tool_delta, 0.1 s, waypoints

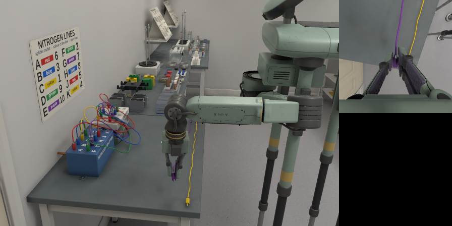R 19 584 896, -3 99 15, 100 2 6, 12. Base. Camera 1443, 0 38 92, 100 -1 0

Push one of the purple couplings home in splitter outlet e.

R584431470511542484488 B500501500
